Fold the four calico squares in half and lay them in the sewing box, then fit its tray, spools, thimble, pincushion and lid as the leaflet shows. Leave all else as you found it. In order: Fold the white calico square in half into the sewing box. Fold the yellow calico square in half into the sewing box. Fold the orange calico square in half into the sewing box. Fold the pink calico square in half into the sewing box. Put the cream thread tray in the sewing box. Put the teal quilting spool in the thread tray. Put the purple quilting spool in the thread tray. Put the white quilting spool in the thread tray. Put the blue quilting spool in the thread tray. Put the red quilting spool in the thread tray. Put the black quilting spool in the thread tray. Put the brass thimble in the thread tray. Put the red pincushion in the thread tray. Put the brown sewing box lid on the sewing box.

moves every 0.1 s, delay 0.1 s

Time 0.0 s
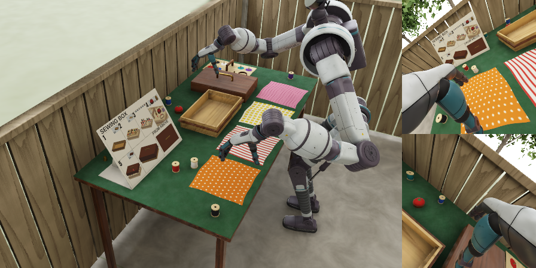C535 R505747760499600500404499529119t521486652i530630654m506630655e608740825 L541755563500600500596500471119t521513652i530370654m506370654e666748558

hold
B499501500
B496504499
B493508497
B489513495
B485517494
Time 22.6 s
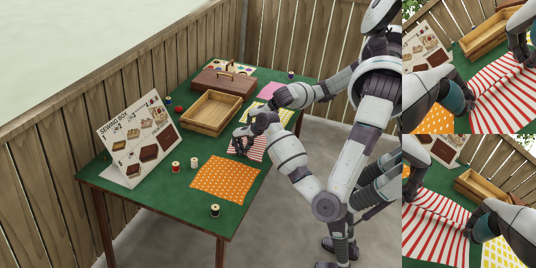C535 R570783658499600500411499546000t526555652i530573653m510562655e674762723 L549784615500600500589500454000t521459653i530443653m509443653e624771509

hold
R500502500 L500502500
R500499500 L499499500
R499494500 L498494501
R500488500 L498488501
R501484500 L498484501
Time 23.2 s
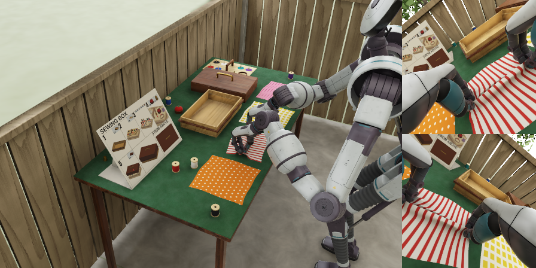C535 R570782658500600500411500546000t526555652i530573653m510562655e674762723 L549783615500600500589500454000t521458653i530443653m509444652e623771509

R500483500 L498483501
R500482500 L498483501
R500483500e490493502 L497483501
R500485500501500499500 L498484501
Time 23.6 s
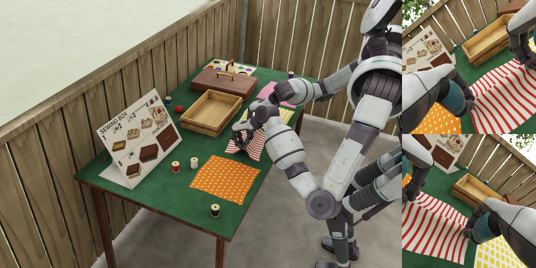C535 R571774658499600500411499546000t526555652i530573653m510562655e671761723 L548775616500600500589500454000t521458652i530443653m510444652e619770511

R500487500 L499487501
R501491500 L499491500
R500495500 L499495500
R500498500 L499498500501499500500
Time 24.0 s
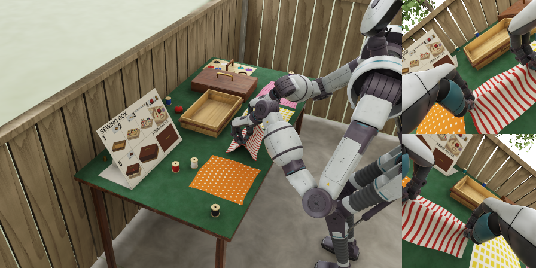C535 R571769658500600501411500546000t526555652i530573653m510562655e668759723 L547770616500600500589500454000t521458652i530443653m510444652e616769513

hold
L500501500500500500500
hold
R500500500 L500500500
R499496501 L499496501
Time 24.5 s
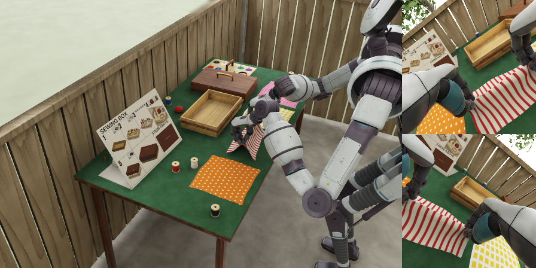C535 R571768658500600501411500546000t526555652i530573653m510562655e667758723 L547769616500600500589500454000t521458652i530443653m510444652e616769513

R498490503500499500500 L498491503
R497483506 L497484507
R496479509 L495478510
R495476513 L494475513499500499500
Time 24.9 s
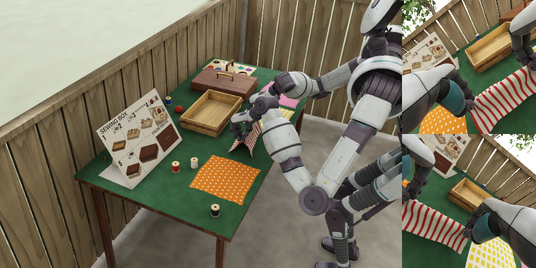C535 R570763660500600501411500546000t526555652i530573653m510562655e666757724 L546764618499600500589501454000t521458652i530443653m510444652e613769515

R495476515499499500500e494487511 L494476515
R496481517 L495481517
R496486519 L496487519
R497492520 L496492520
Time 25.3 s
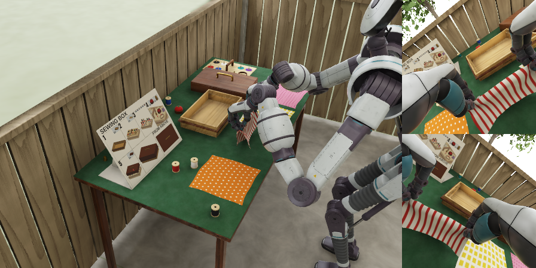C535 R568754667500600500411500545000t526555652i530573653m510562655e663752728 L544755625500600499589499454000t521458652i530443653m510444652e603767525

R497494521 L496494521
R498497523 L497497523
R498497526 L499497526
R499498528 L499498528
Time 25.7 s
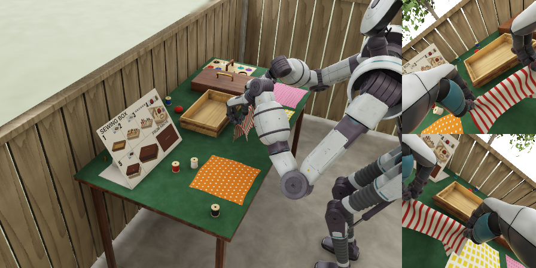C535 R567752676500600500411500545000t526555652i530573653m510562655e666750733 L542753634501600499589499454000t521458652i530443653m510444652e598767535

R500498530e516491517 L500498530
R501499531 L500498531
R501498532 L501498532
R502499530 L501499530
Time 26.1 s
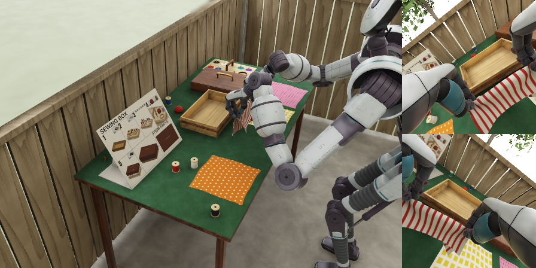C535 R567751689500600500411500545000t526555652i530573653m510562655e673746739 L542752647501600499589499454000t521458652i530443653m510444652e594766547

R501500525 L502500526
R501500518 L502500518
R501500511 L501500510
L500500504
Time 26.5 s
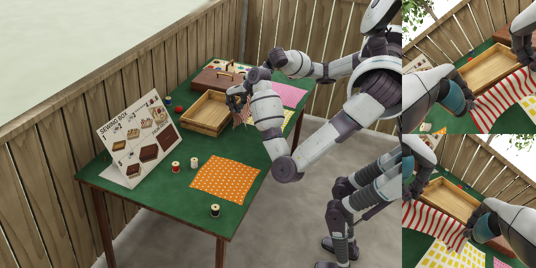C535 R567750699500600500411500545000t526555652i530573653m510562655e679744744 L543752657500600499589499454000t521458652i530443653m510444652e592766557

hold
hold
R500500500
hold
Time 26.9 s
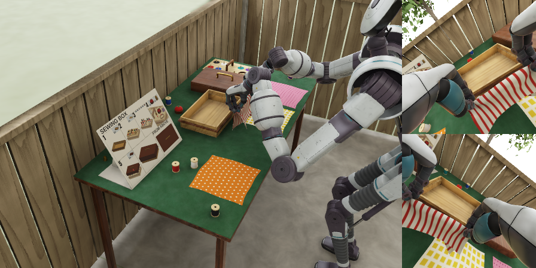C535 R567751700500600500411500545000t526555652i530573653m510562655e680744744 L543752658500600500589500454000t521458652i530443653m510444652e592766558

hold
hold
hold
hold
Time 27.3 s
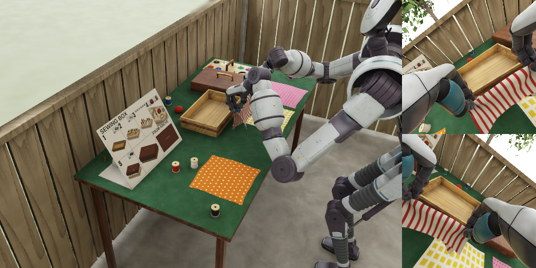C535 R567751700500600500411500545000t526555652i530573653m510562655e680744744 L543752658500600500589500454000t521458652i530443653m510444652e592766558

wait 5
R498501501 L498502501
R495503502 L495503503
R492505504 L492505504
R490506506 L489506505500499500500
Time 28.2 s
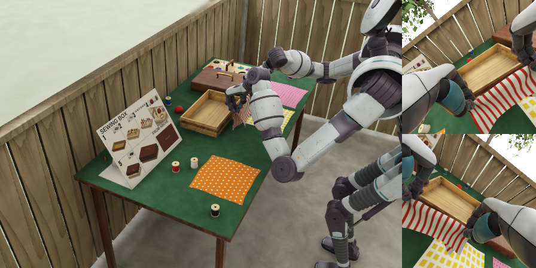C535 R566751700500600500411500545000t526555652i530573653m510562655e679744744 L542752658500600500589500454000t521458652i530443653m510444652e592766558

R487508507 L487508506
R486509507e496498500 L486508507
R485509508 L485508507
R485508508 L485508508
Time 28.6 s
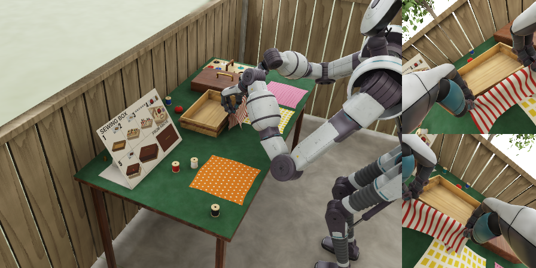C535 R561754703500600500411500545000t526555652i530573653m510562655e678744744 L536756661501600499589499455000t521458652i530443653m510444652e591765560

R486508508 L485509508
R485508508 L484509507e496497501
R485508508 L484508507501500501500
R485508507 L484507507
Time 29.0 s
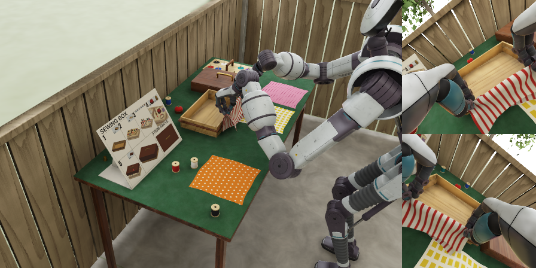C535 R554758706500600500411500545000t526555652i530573653m510562655e675744743 L530759664501600499589499455000t521458652i530443653m510444652e590764562

R485508508 L485507508
R485507508 L485507508
R485507508 L484508507
R484507508 L484507507
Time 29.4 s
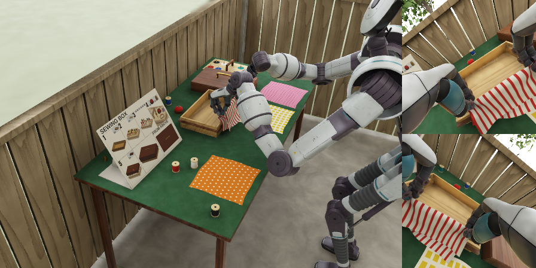C535 R548761710500600500411500545000t526555652i530573653m510562655e672744741 L523762668500600500589499455000t521458652i530443653m510444652e588763564

R484507508 L484507508
R484507508 L484507508
R484507508e492497498 L485508508
R485508508e492497499 L485508508
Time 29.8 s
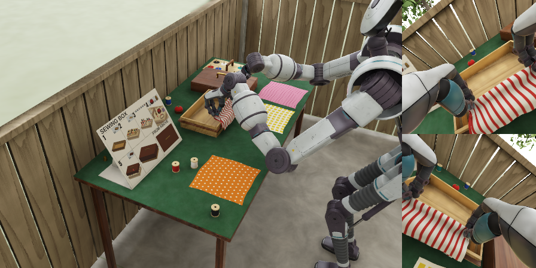C535 R541764713500600500411500545000t526555652i530573653m510562655e668744739 L516766671500600500589499455000t521458652i530443653m510444652e587761568

R486508508 L485508507
R486509508 L485509507
R485509508 L485509507
R486510507 L486510507
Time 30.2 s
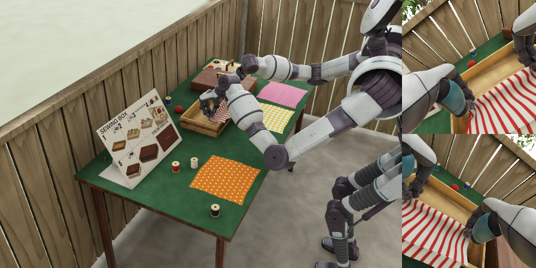C535 R534768716500600500411500545000t526555652i530573653m510562655e665743738 L509769675500600500589500455000t521458652i530443653m510444652e585759571

R486511507 L486511507
R486511508 L486511507
R487512507 L487511506
R488512506 L488512506
